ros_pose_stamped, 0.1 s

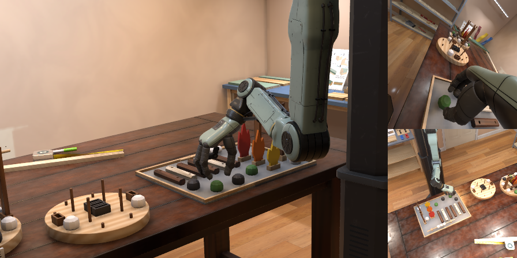R 447 -54 975, 0 0 -100, 49 87 0, 40, tips 19 26 148, 31 86 150, 9 86 150, -13 49 79. Base. Camera -618 1059 1504, 70 -67 -25, -70 -71 -5
pose: {position: {x: 0.4471, y: -0.0538, z: 0.9753}, orientation: {x: -0.251, y: -0.968, z: 0.001, w: 0.001}}
gripper: {position: 0.0404}
thumb: {thumb_x: 0.0193, thumb_y: 0.0264, thumb_z: 0.1482}
index: {index_x: 0.0311, index_y: 0.0856, index_z: 0.1495}
middle: {middle_x: 0.0086, middle_y: 0.0862, middle_z: 0.1496}
ring: {ring_x: -0.0133, ring_y: 0.0485, ring_z: 0.0792}
base: {forward: 0.0000, left: 0.0000, turn_left: 0.000}

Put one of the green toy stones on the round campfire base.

pose: {position: {x: 0.4487, y: -0.0511, z: 0.9662}, orientation: {x: -0.243, y: -0.970, z: 0.001, w: 0.001}}
gripper: {position: 0.0399}
thumb: {thumb_x: 0.0186, thumb_y: 0.0257, thumb_z: 0.1483}
index: {index_x: 0.0311, index_y: 0.0848, index_z: 0.1495}
ring: {ring_x: -0.0133, ring_y: 0.0488, ring_z: 0.0786}
